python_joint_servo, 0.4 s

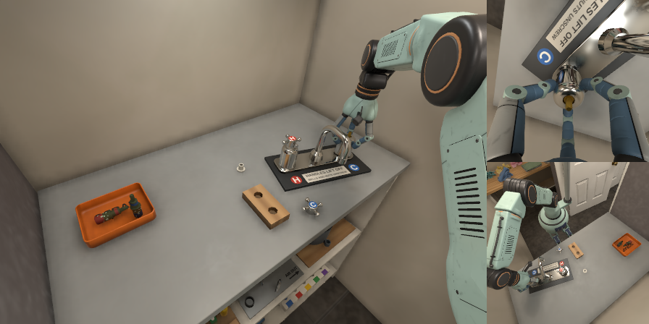R joints 45 34 69 9 69 -45, 417 -416 72, 0 0 -100, 100 -5 0, 43, tips 0 -29 146, 27 15 146, -25 14 146. Torso joints 166. Base. Camera 122 237 490, 60 -48 -64, -59 -80 5
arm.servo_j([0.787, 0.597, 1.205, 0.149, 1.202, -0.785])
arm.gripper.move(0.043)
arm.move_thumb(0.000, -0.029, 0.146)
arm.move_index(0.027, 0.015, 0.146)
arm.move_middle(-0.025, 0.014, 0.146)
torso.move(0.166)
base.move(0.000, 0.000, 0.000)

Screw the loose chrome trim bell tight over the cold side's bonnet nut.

arm.servo_j([0.785, 0.601, 1.200, 0.146, 1.205, 0.069])
arm.gripper.move(0.028)
arm.move_thumb(0.000, -0.014, 0.140)
arm.move_index(0.006, 0.004, 0.137)
arm.move_middle(-0.005, 0.003, 0.137)
